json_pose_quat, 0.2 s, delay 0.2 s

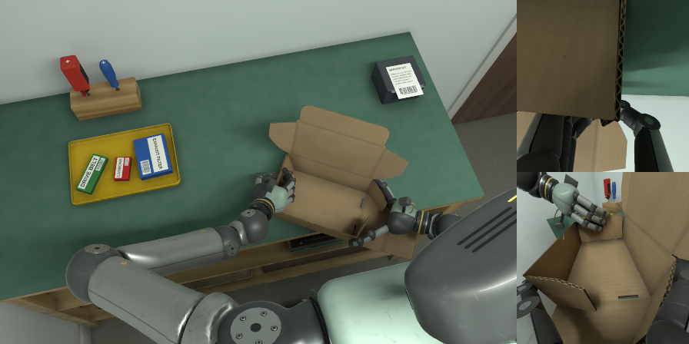R 387 -103 866, 51 83 -23, 84 -53 -4, 126, tips 0 -99 129, 23 95 134, 0 99 131, -23 93 135. L 507 80 891, 67 -47 -57, 56 83 -3, 9, tips 0 15 145, 23 -18 146, 0 -12 147, -23 -6 146. Base. Camera 48 245 2004, 40 -9 -91, -22 -98 0
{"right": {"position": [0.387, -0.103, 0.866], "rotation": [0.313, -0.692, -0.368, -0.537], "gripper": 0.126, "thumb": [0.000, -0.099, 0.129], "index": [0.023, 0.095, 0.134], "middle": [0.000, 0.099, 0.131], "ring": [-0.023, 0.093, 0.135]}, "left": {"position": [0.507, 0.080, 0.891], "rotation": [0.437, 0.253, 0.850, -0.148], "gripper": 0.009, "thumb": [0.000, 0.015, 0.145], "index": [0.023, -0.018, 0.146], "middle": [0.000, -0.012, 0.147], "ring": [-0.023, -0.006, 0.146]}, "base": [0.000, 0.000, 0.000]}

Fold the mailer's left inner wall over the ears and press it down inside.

{"right": {"position": [0.389, -0.106, 0.868], "rotation": [0.312, -0.692, -0.367, -0.537], "thumb": [0.000, -0.097, 0.130], "index": [0.023, 0.092, 0.135], "middle": [0.000, 0.098, 0.132], "ring": [-0.023, 0.089, 0.137]}, "left": {"position": [0.507, 0.080, 0.890], "gripper": 0.000, "thumb": [0.000, 0.009, 0.143], "index": [0.023, -0.016, 0.145], "middle": [0.000, -0.008, 0.146], "ring": [-0.023, -0.005, 0.146]}}
